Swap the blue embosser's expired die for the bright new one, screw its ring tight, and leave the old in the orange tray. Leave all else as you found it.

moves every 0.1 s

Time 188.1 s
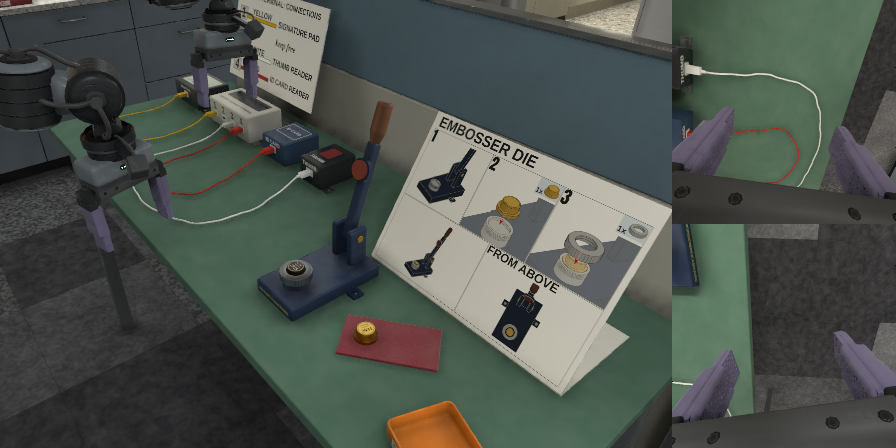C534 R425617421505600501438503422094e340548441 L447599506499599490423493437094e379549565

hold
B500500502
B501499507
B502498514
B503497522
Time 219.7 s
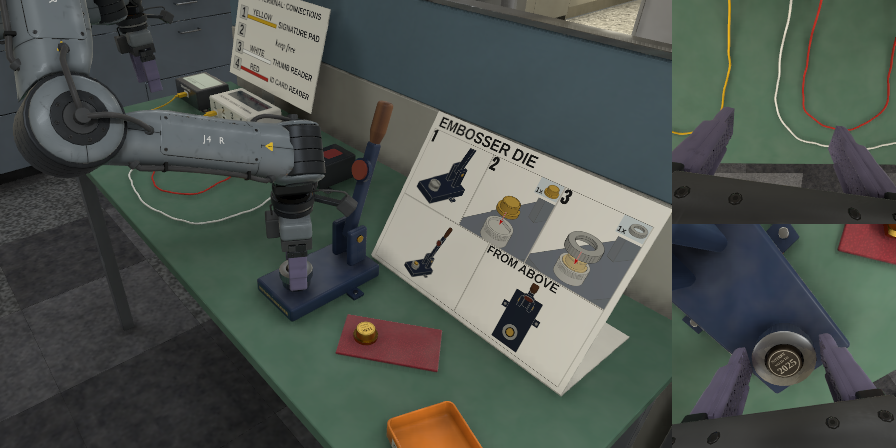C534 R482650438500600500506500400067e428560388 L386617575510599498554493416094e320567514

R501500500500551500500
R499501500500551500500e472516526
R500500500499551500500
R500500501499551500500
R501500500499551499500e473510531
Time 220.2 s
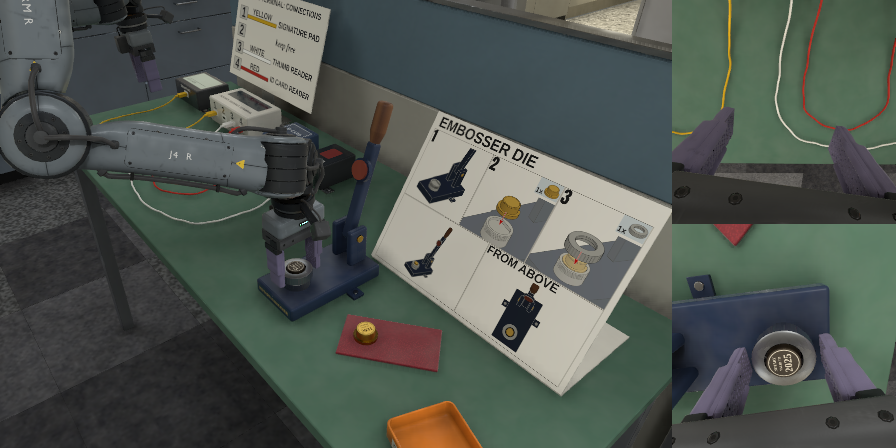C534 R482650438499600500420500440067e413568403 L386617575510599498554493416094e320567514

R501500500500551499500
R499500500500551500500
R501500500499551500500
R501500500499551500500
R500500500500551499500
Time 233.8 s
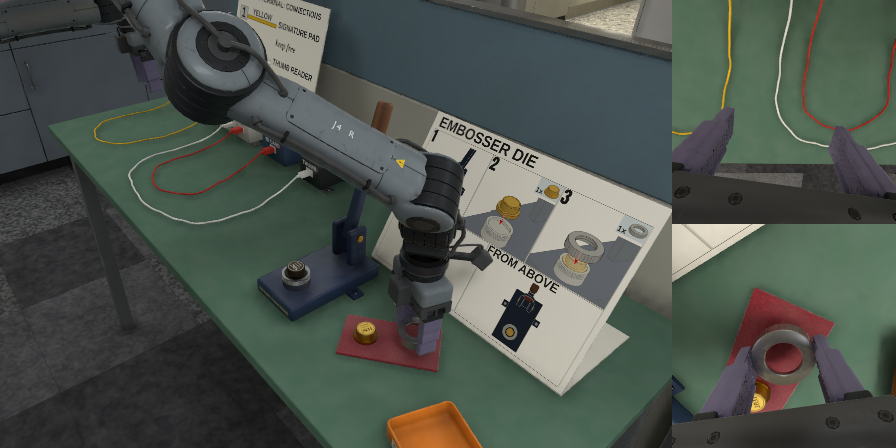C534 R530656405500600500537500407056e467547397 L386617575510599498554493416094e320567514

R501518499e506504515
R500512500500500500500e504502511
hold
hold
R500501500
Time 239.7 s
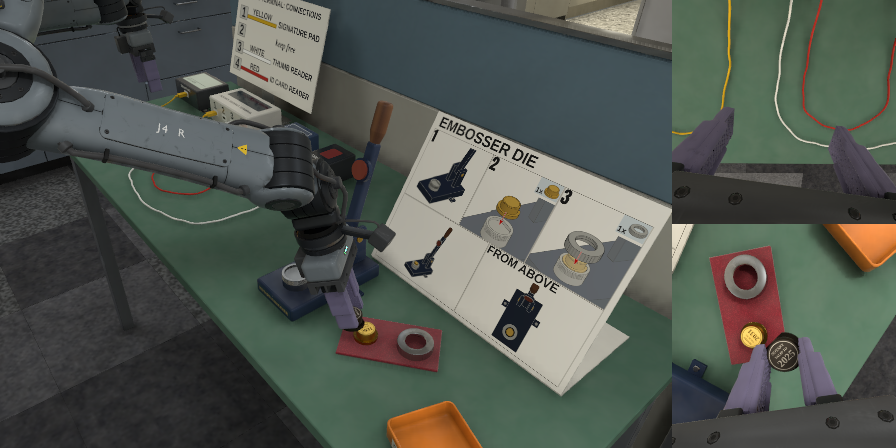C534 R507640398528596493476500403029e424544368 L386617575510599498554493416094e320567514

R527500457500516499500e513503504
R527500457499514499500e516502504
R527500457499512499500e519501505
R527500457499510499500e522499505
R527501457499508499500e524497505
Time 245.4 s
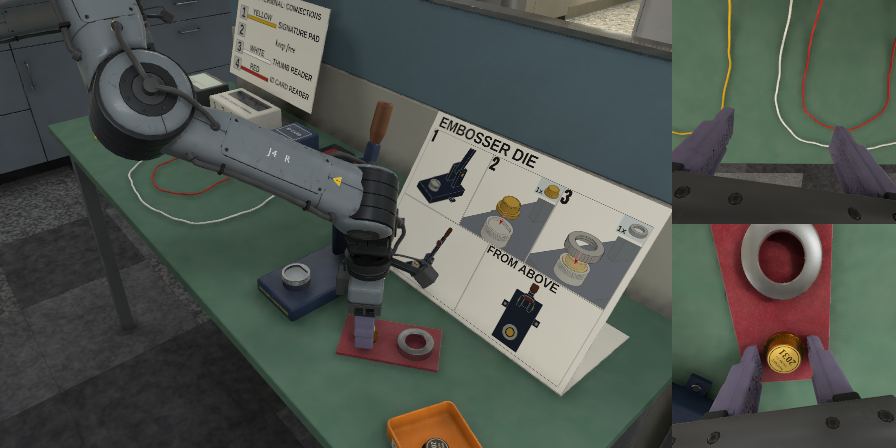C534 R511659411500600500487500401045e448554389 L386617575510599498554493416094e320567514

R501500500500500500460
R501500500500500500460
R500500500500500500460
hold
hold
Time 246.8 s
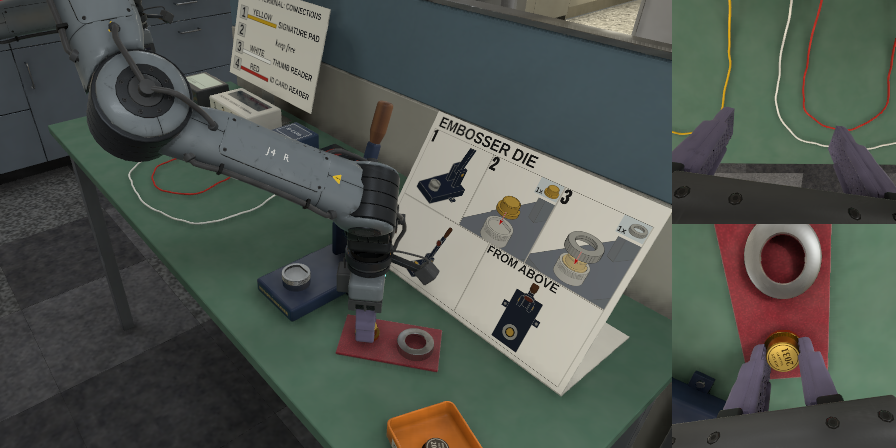C534 R511657411500600500486500401030e448554389 L386617575510599498554493416094e320567514

R497467503501504500500e492496489
R493459506501509500500e490497489
R483463515500518501500
R473473524500526501500e482507500
R469486528500531501500e485503497
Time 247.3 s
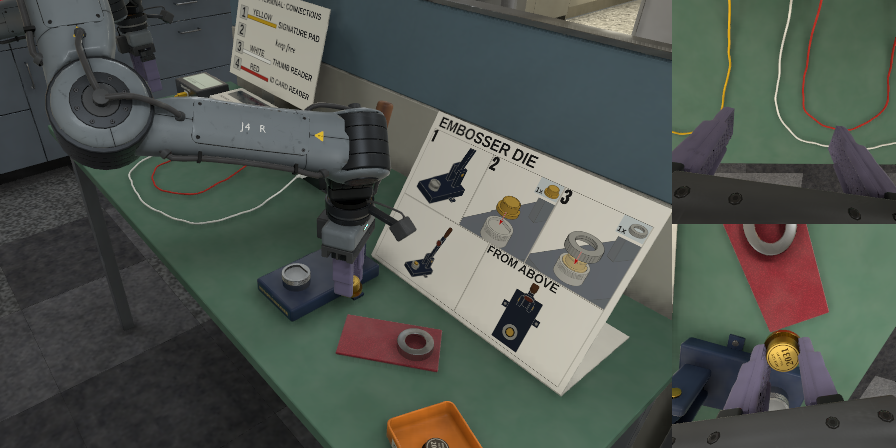C534 R504640418501600501461501408030e440555384 L386617575510599498554493416094e320567514

R469495528500534501500e491499495
R467499529500533501500e493498494
R465502532500530500500e495498495
R465508531500523500500e494501499
R471514526500515501500
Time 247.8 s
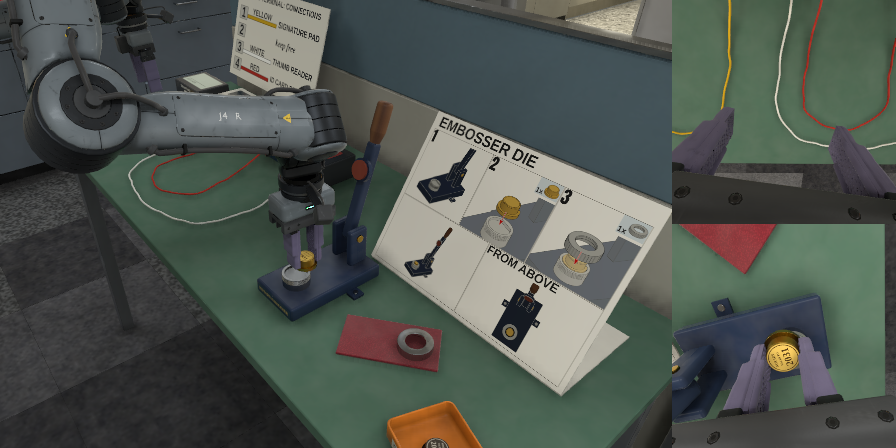C534 R485641435500600500417500445030e435554382 L386617575510599498554493416094e320567514

R483516515501507501500
R494514505501502500500
R500508500
hold
hold
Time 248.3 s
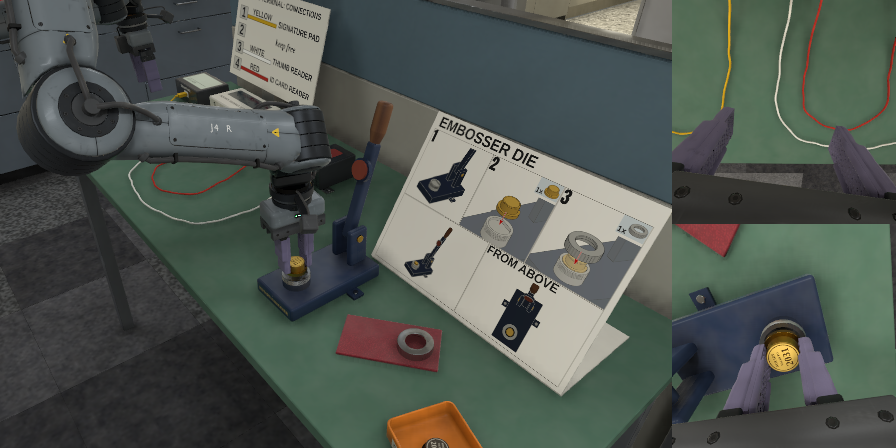C534 R482646438500600500415500448030e432557384 L386617575510599498554493416094e320567514

hold
R500500499
R500501499
R500503500500501500500
R500504500
R500504500
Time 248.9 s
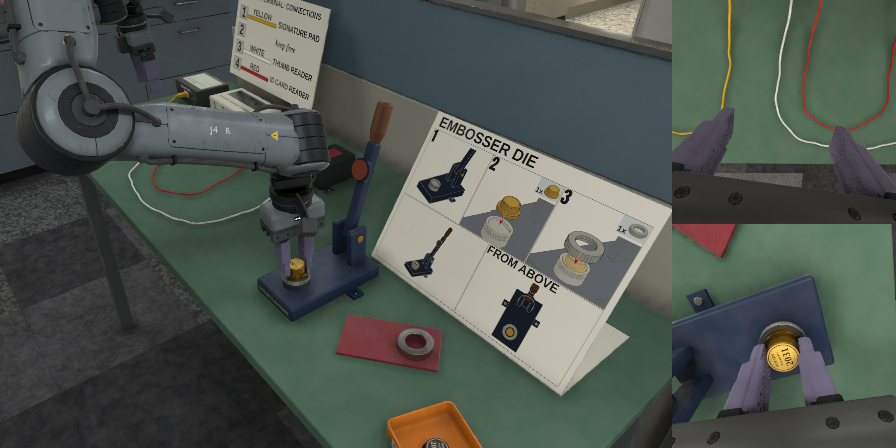C534 R482648438500600500414500449030e432557384 L386617575510599498554493416094e320567514

R500504500
R500504500
hold
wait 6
R500500500500500500516
hold
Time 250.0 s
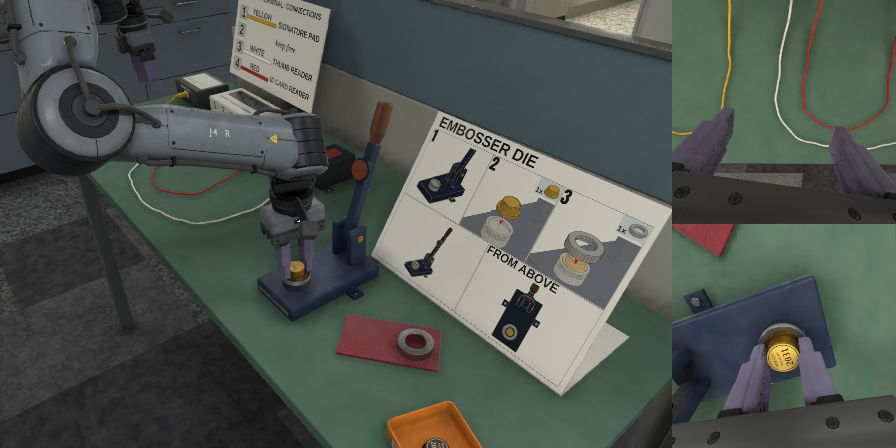C534 R482649438500600501414500449030e432557384 L386617575510599498554493416094e320567514

hold
hold
hold
R500495500
R500487500500500500503
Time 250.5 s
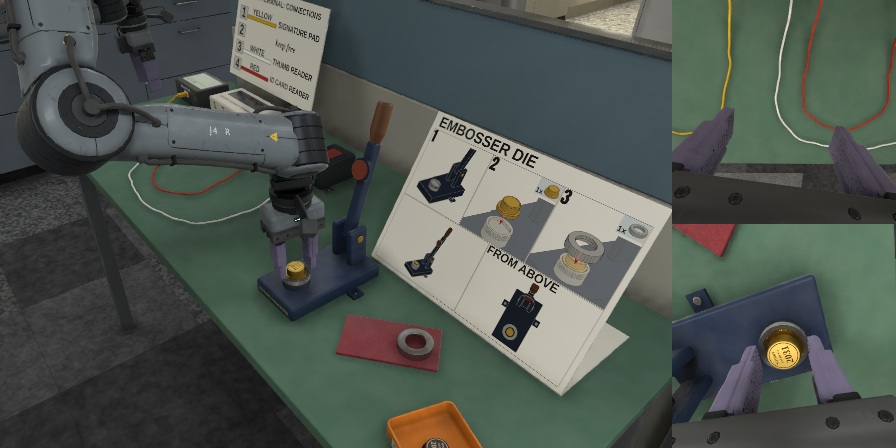C534 R482647438500600501414500449049e432557384 L386617575510599498554493416094e320567514

R507481495500498500500
R517479488500495500507
R529483481500490500500e525485490
R537493476500483500506e530482491
R540500473500477500500e529484495
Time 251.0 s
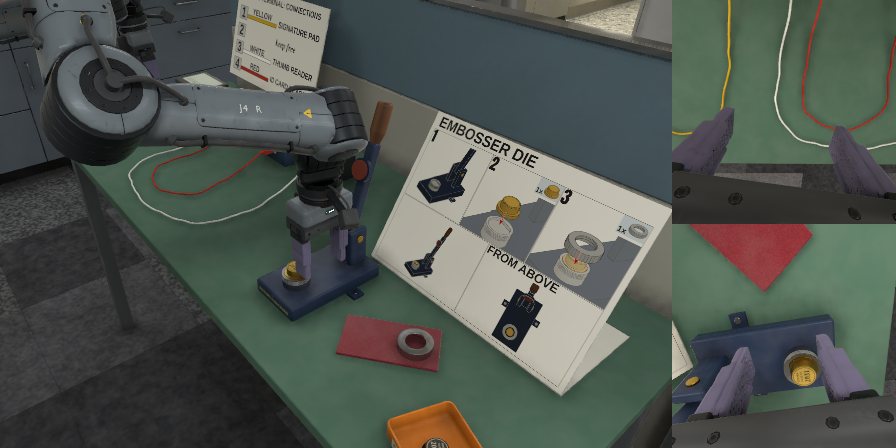C534 R495640429500600501426501432062e441551380 L386617575510599498554493416094e320567514

R538502475500472500505e527485498
R535502476500469500500e526485499
R534501477500469500507e525485501
R536502476500470500500e524487504
R539503474500471499506
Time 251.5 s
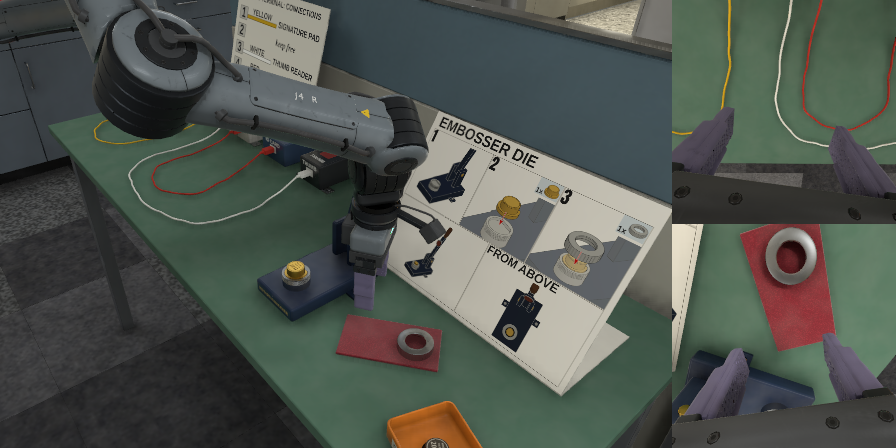C534 R515641415499600501475501403080e456543380 L386617575510599498554493416094e320567514

R539506474500476499500
R537508475499483499500
R528511481499490500500
R516513489500495500500
R506510496
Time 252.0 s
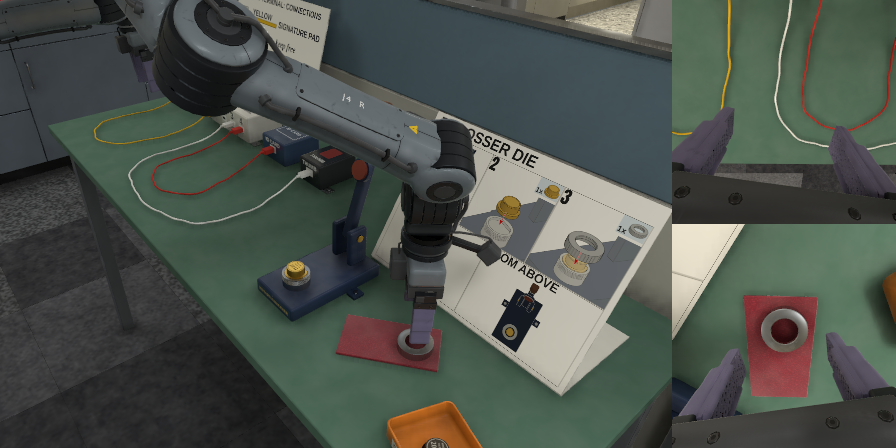C534 R530647405499600501498501400080e468541389 L386617575510599498554493416094e320567514

R502505498
hold
R500500500
hold
R500506500
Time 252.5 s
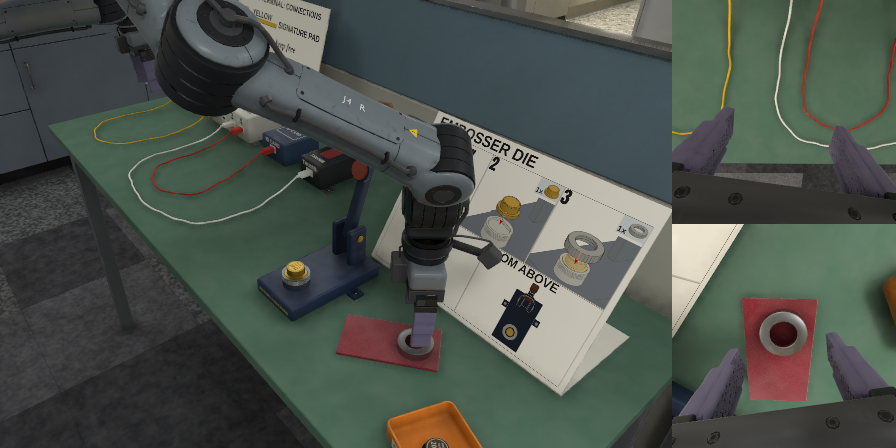C534 R531648405500600500498500400080e468541390 L386617575510599498554493416094e320567514

R501514500500500500494
R501522502
R501526502
R500523501
R500516500
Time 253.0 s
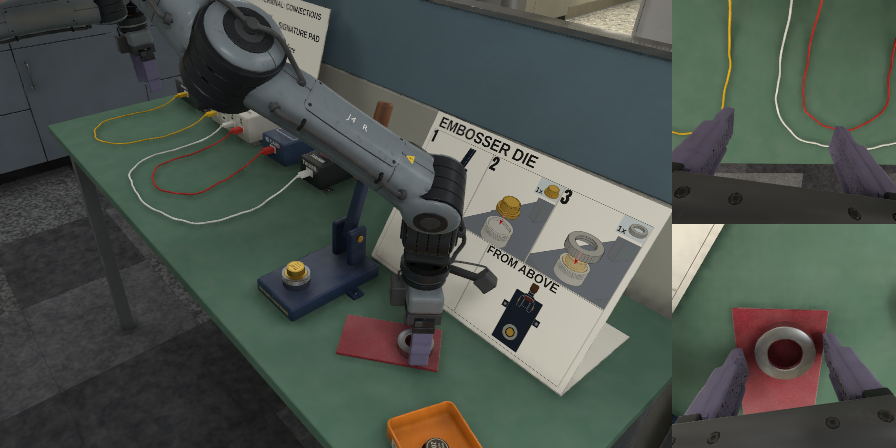C534 R531659405499600501498501400074e471545400 L386617575510599498554493416094e320567514

R500509499
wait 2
R500500500500500500460
R500500500500500500460
R500500500500500500460
R500500500
hold
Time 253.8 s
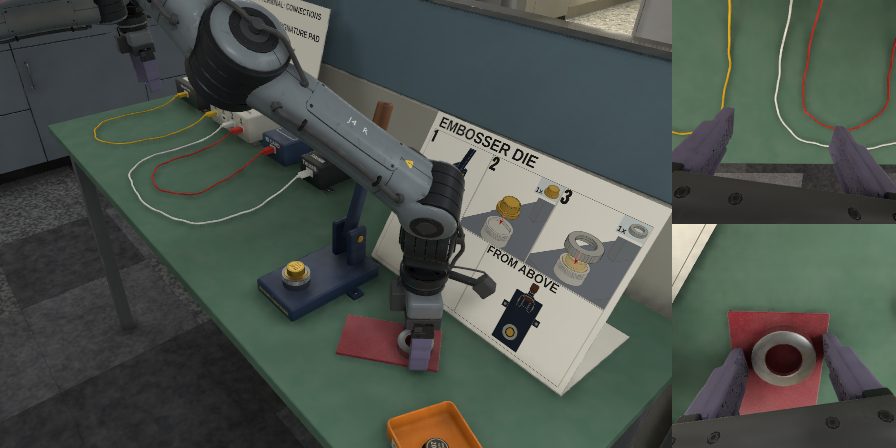C534 R531661405500600500498500400074e472545403 L386617575510599498554493416094e320567514

hold
hold
R500500500500500500460
R500500500500500500460
R500500500500500500490
R500500500500500500490
R500500500500500500490
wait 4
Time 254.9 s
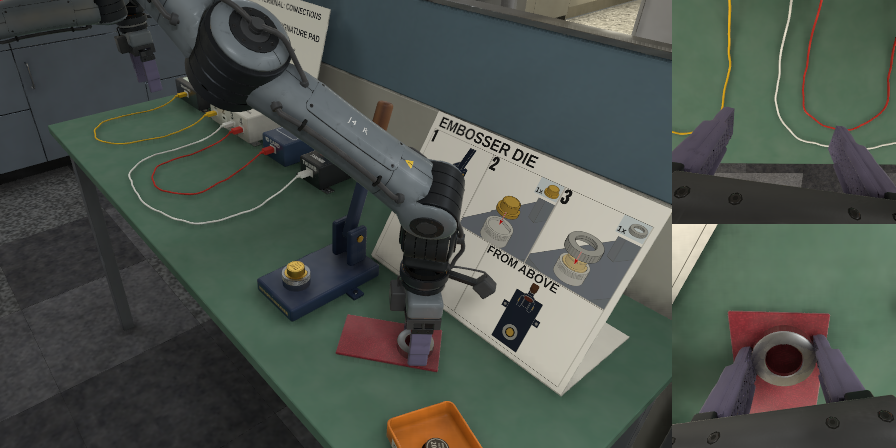C534 R531661405500600500498500400057e472545403 L386617575510599498554493416094e320567514

R500492500
R500482500500499500500
R499468500500497500500
R494459504501494500500
R484460510500489500500e484486463
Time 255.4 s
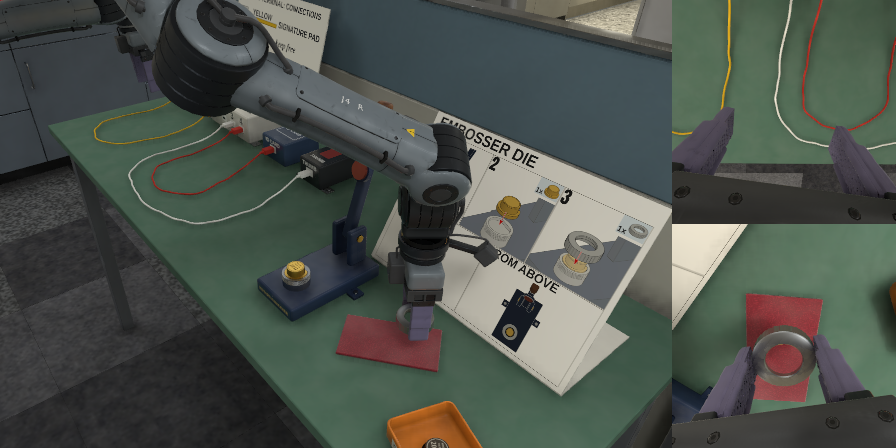C534 R529646406500600500505500400057e468541390 L386617575510599498554493416094e320567514

R472468518500483501500e483488468
R463481524500477501500e485490475
R460492527501472501500
R459499527501469500500
R460500527500469500500
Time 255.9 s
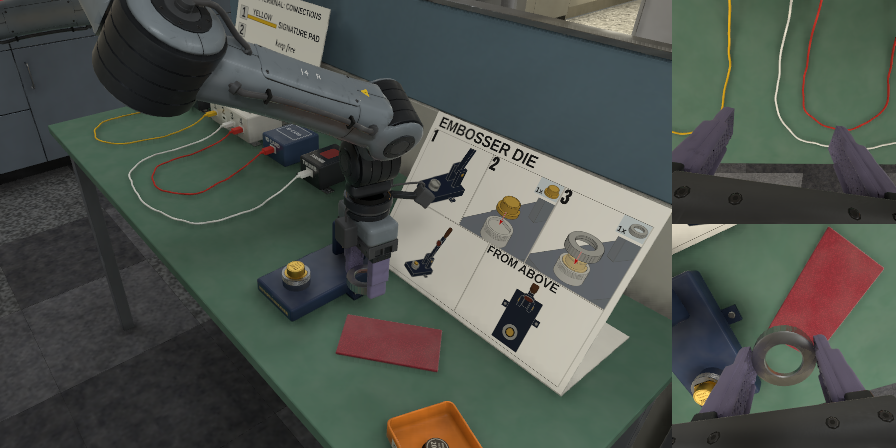C534 R508639420500600500552500415057e460535376 L386617575510599498554493416094e320567514

R459500527500470500500
R459500528500472500500
R457502528500478501500
R459505527500485501500
R468511522500490500500e489515505
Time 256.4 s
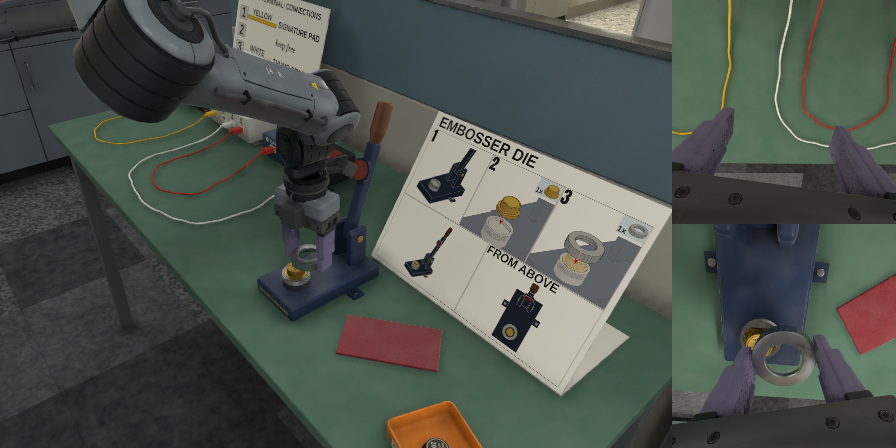C534 R488640433500600500581500442057e457536375 L386617575510599498554493416094e320567514

R478517515501495500500
R489517507501498500500
R498512501
R501506499500500500500
R500502500
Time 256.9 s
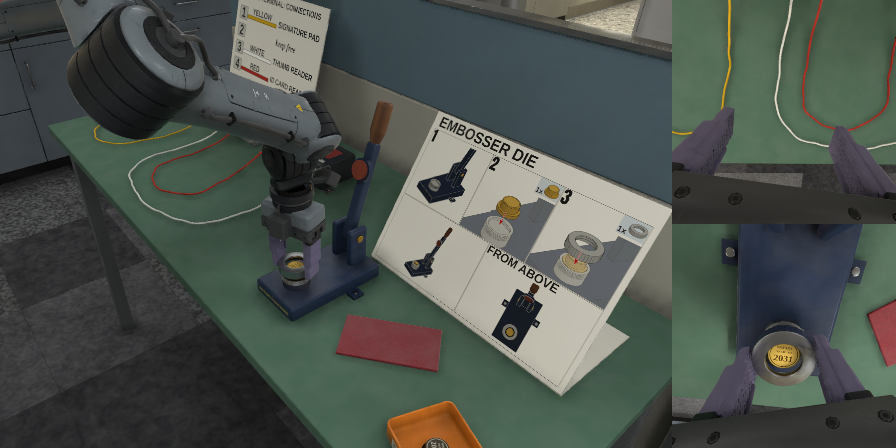C534 R482647437500600500584500446057e453541377 L386617575510599498554493416094e320567514

hold
hold
hold
R500502500
R500504500
R500505500
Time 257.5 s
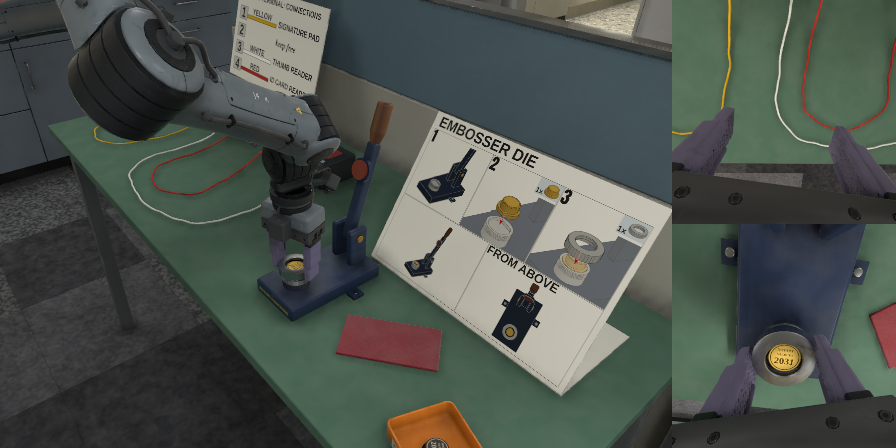C534 R482648438500600500584500446057e453542378 L386617575510599498554493416094e320567514

R500505500
R500505500
R500505500
hold
R500500500
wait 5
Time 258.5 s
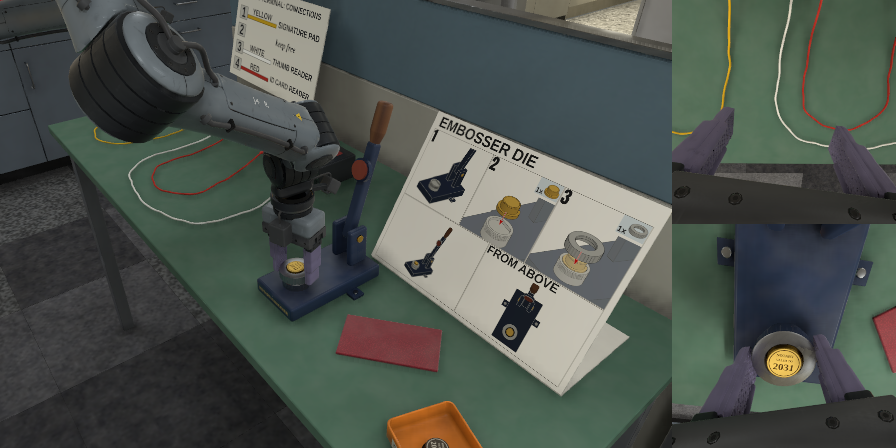C534 R482650438500600500584500446057e453543378 L386617575510599498554493416094e320567514

R500500500500513500500
R500500500500528500500
R500500500500540500500
R500500500500548500500e482513503
R500500500500551500500
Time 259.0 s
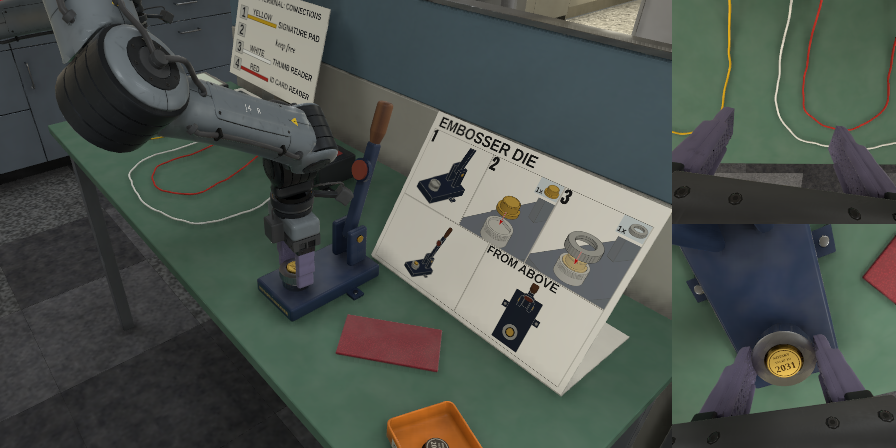C534 R482650438500600500542500409057e447547379 L386617575510599498554493416094e320567514

R500500500500551500500
R500500500500551500500e478516507
R500500500500551500500
R500500500500551500500
R500500500500551500500e474517514
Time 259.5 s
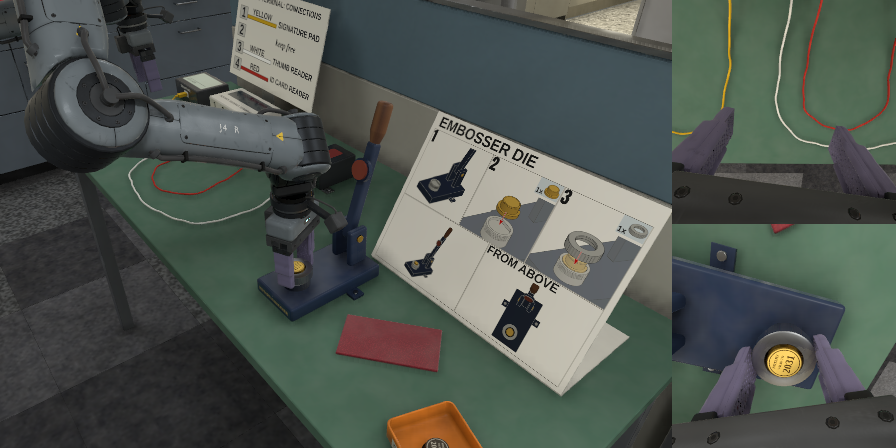C534 R482650438500600500448500415057e436555383 L386616575510599498554493416094e320567514

R500500500500552500500
R500500500500552500500
R500500500500551500500e473517522
R500500500500551500500
R500500500500551500500
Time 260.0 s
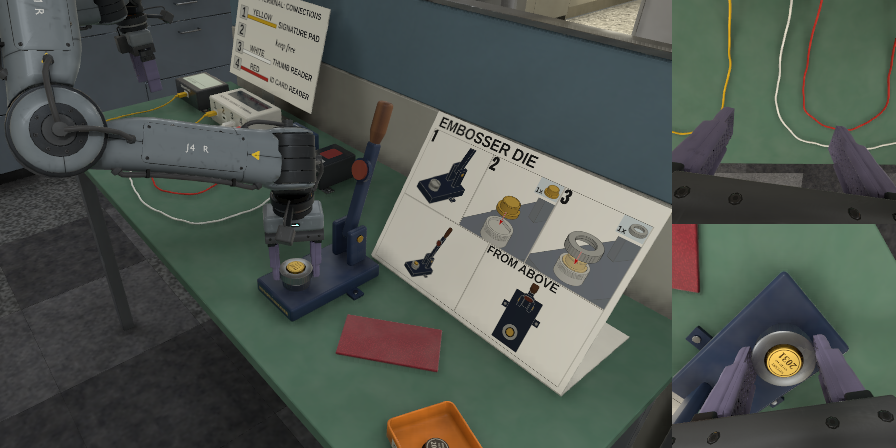C534 R482650438500600500401500487057e420564394 L386617575510599498554493416094e320567514

R500500500500551500500
R500500500500551500500
R500500500500551500500
R500500500501551500500
R500501500501551500500
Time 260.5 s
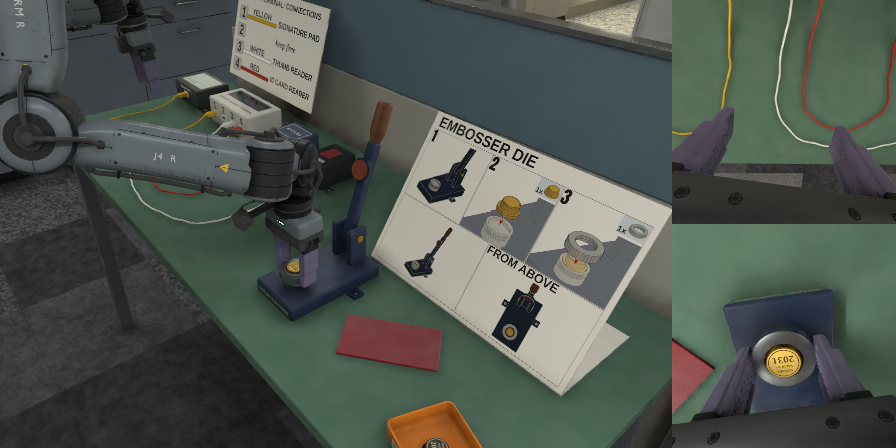C534 R482651438500600500442500581057e407570410 L386617575510599498554493416094e320567514

R500501500500551500500
R500501500500551500500
R500501500500551500500
R500501500500550500500
R500501500500543500500
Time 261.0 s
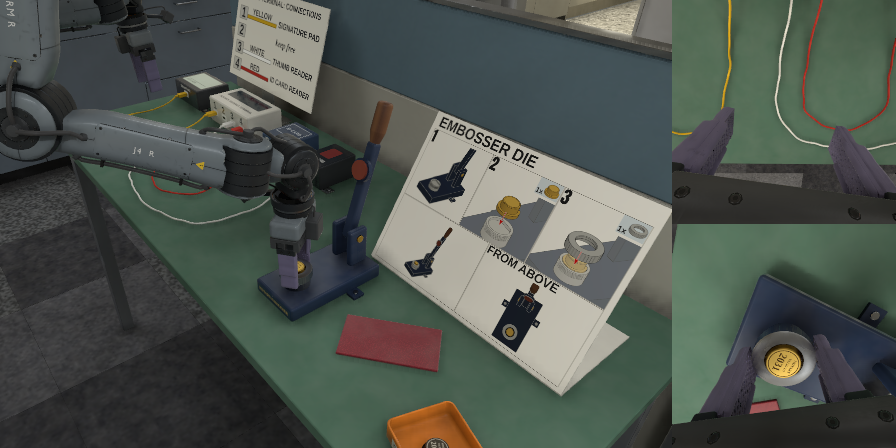C534 R482651438500600500534500594057e398571422 L386617575510599498554493416094e320567514

R500501500500533500510
R500501500500519500500
hold
hold
R501500501501497500500
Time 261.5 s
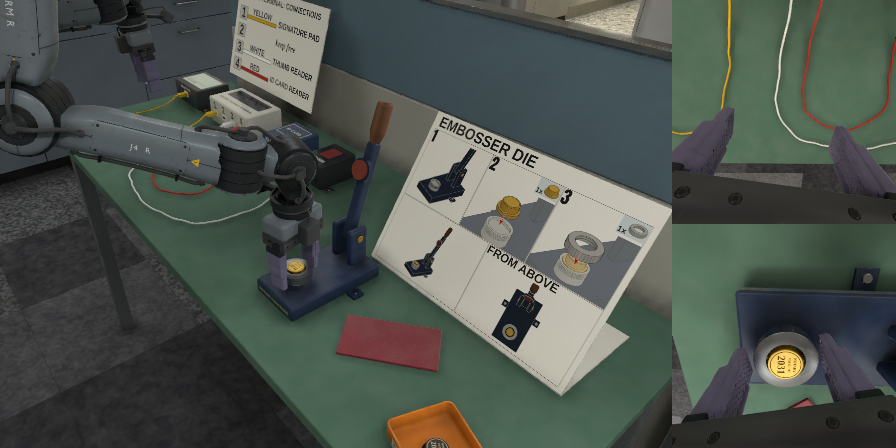C534 R482651437500600500563501578067e397571425 L386617575510599498554493416094e320567514

R501499501501486500500
R501500500500473500500
R501500499499460500500
R500500500500452500500
R500500500501449500500
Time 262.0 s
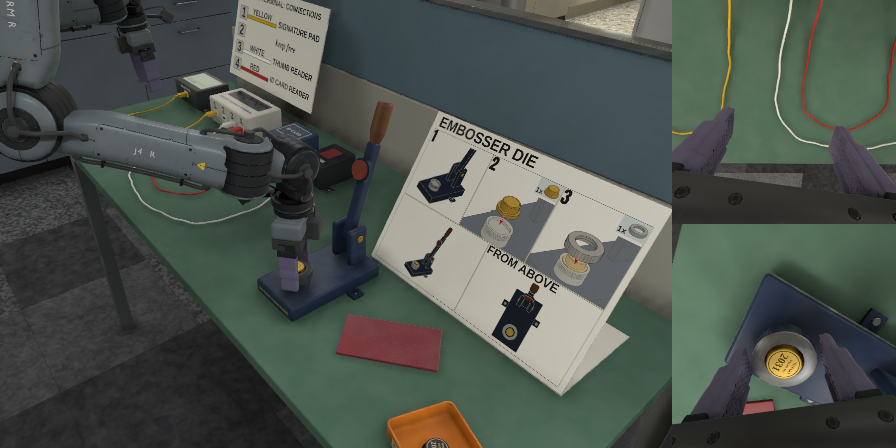C534 R482651437500600499519501598067e399571420 L386617575510599498554493416094e320567514

R500500500501449500500e515498478
R501500500500449500500
R501500500500449500500
R500500501500449500500
R500500500500450500500
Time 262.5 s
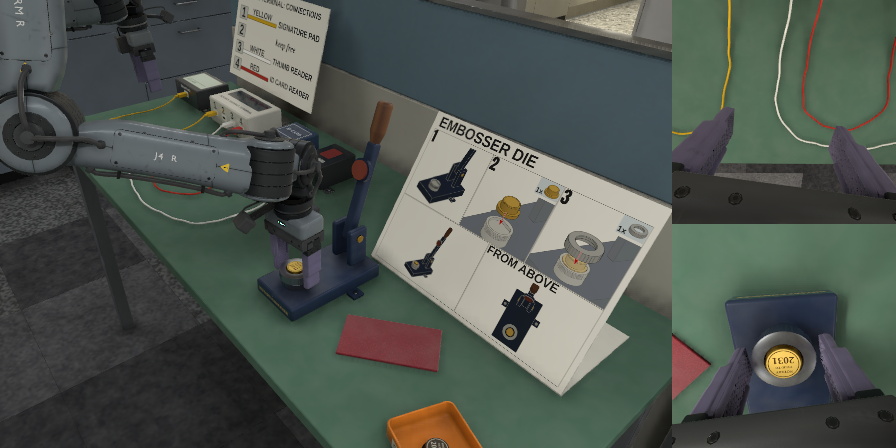C534 R482651438501600500422501563067e410569405 L386617575510599498554493416094e320567514

R500500499500450501500
R500500500501449501500
R500500501501449501500
R500500500500450500500e527486477
R500499500500449500500
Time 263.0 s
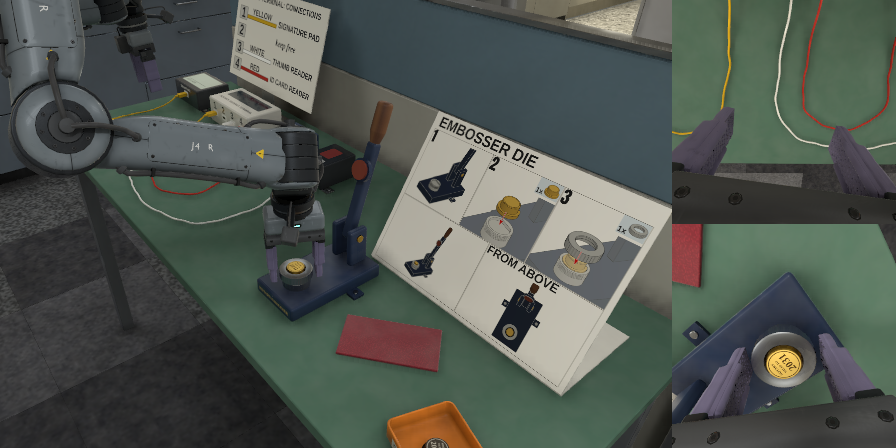C534 R482651437500600500404500471067e425562390 L386617575510599498554493416094e320567514

R500499500501449500500
R501500500501449500500
R500500500500449500500e524485488
R500500500500449500500
R500500500500449500500
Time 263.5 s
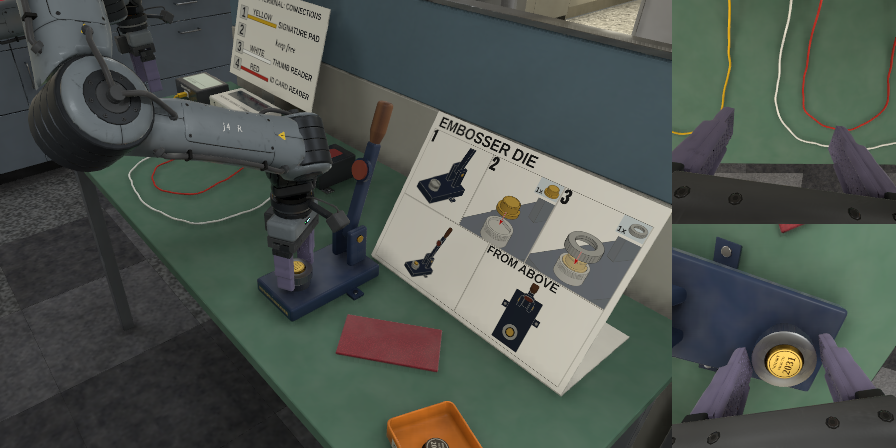C534 R482651438500600500472500404067e440553381 L386617575510599498554493416094e320567514

R501499500500449500500
R500499500500449500500e519486496
R500500501500449500500
R499500500500451501500
R500500500500457500500
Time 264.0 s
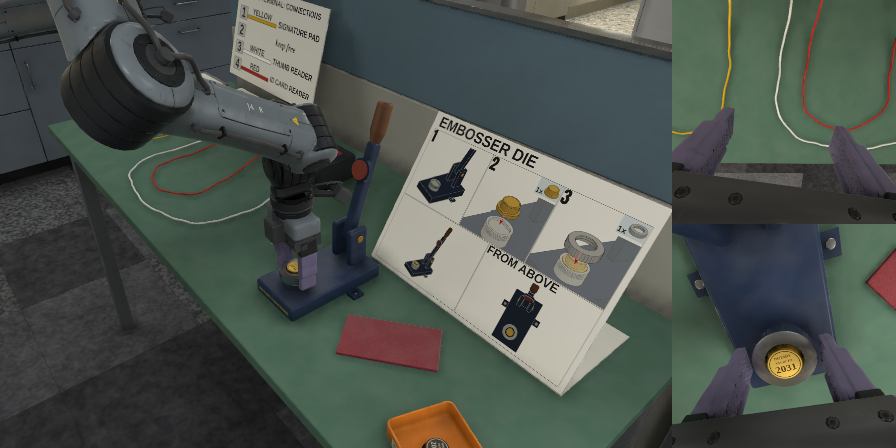C534 R482651438500600499563500422067e451545379 L386617575510599498554493416094e320567514

R500500500501466500500
R500500500501482501500
R501500500500494500500
hold
R499500500500501500460
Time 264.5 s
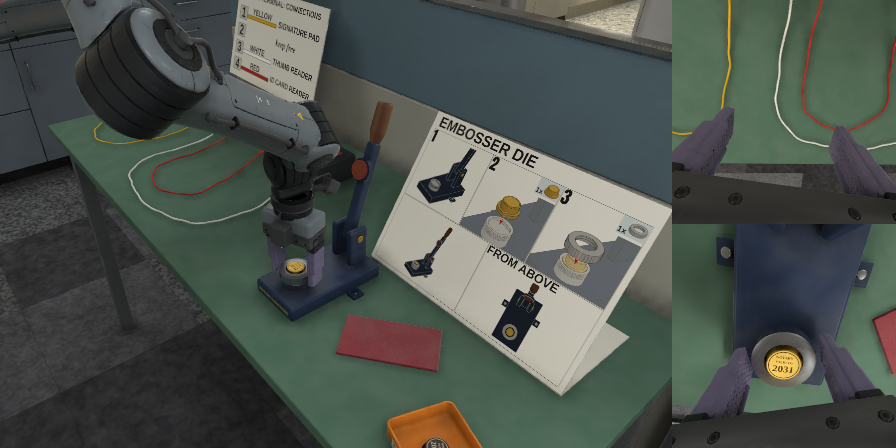C534 R482651438500600500585500447067e454542379 L386617575510599498554493416094e320567514

R500500500500501500460
R500500500500500500460
hold
R500500500500500500460
R500500500500500500490
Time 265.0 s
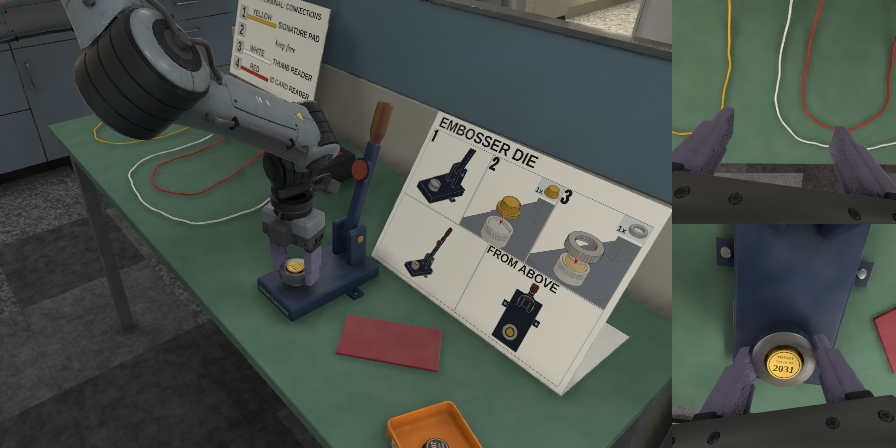C534 R482651438500600500584500446057e454542379 L386617575510599498554493416094e320567514

R500500500500500500490
R500500500500500500490
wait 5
R500500500500514500500e493505500
R500500500500529500500
R500500500500540500500
R500500500500547500500
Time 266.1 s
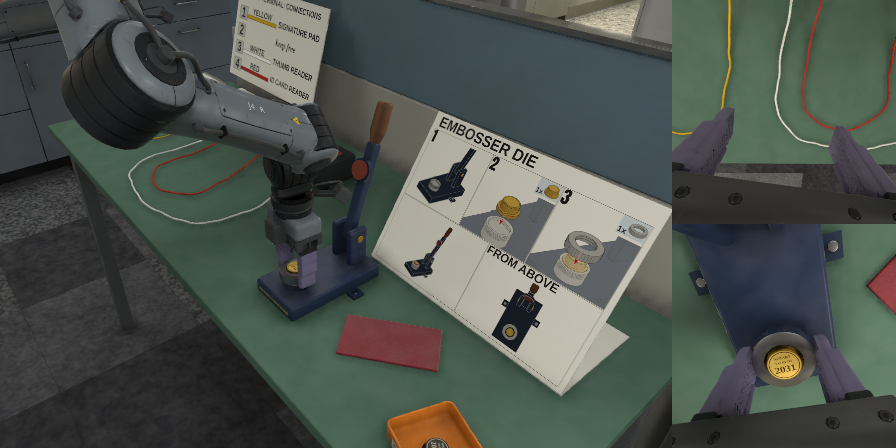C534 R482651438500600500550500414057e450545379 L386617575510599498554493416094e320567514

R500500500500550500500e480514503
R500500500500551500500
R500500500500552500500
R500500500500552500500e476516508
R500500500500551500500
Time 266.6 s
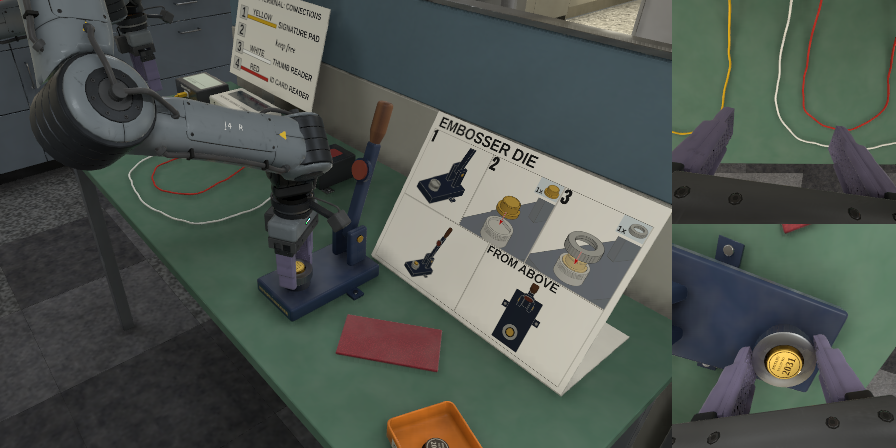C534 R482651437500600500456500410057e439553382 L386617575510599498554493416094e320567514

R500500500500551500500
R500500500500551500500e473517515
R500500501500551500500
R500500501500551500500
R500500501500551500500
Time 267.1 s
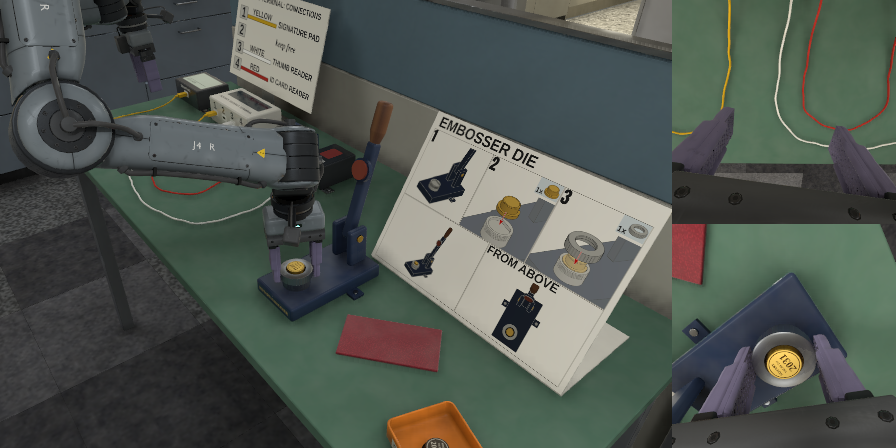C534 R482651437500600500401500487057e425562390 L386617575510599498554493416094e320567514

R500500501500551500500e471516527
R500500501500551500500
R500500501500551500500
R500500501500552500500
R500500501500552500500
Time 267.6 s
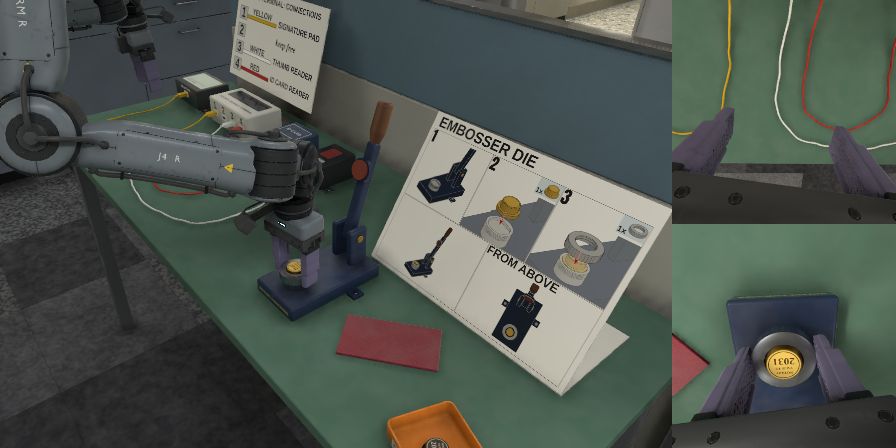C534 R482651437500600500434500575057e410569406 L386617575510599498554493416094e320567514

R500500500500551500500
R501500500500551500500
R501500500500551500500
R501500500500551500500
R501500500500550500500
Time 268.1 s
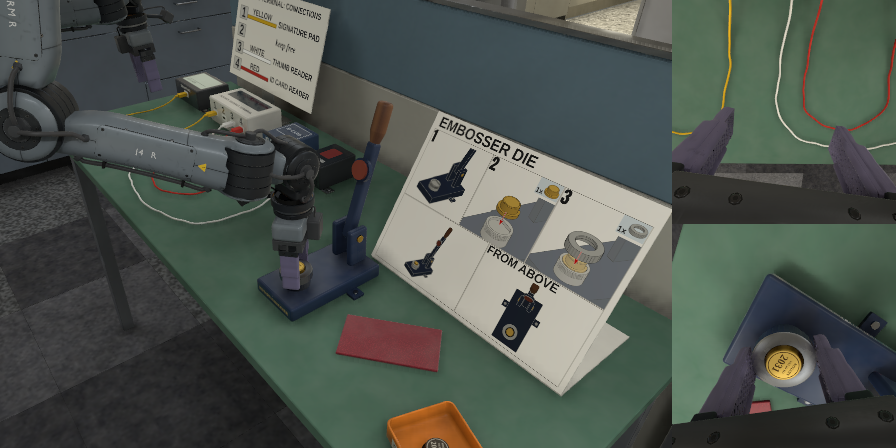C534 R482651438500600500526500597057e400571420 L386617575510599498554493416094e320567514

R500500500500543500500
R500500500500533500510
R500500500500519500500
hold
hold
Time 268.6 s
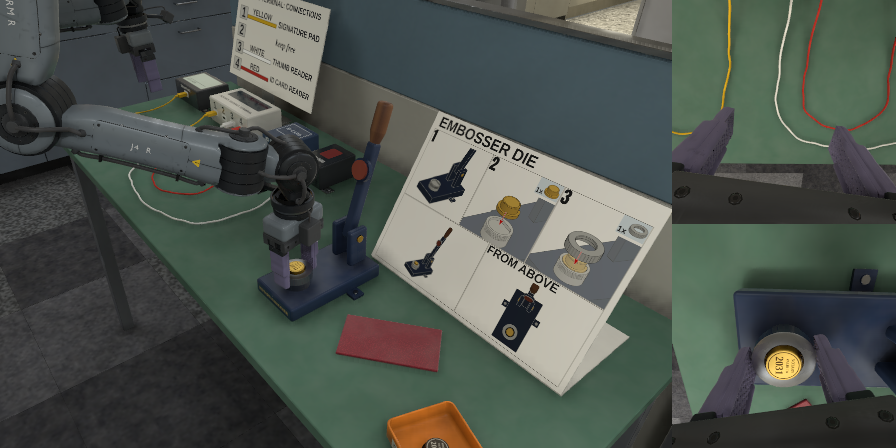C534 R482651438500600500563500578065e397571426 L386617575510599498554493416094e320567514

hold
hold
R501500500500497500500
R501500500500486500500
R501499500500473500500
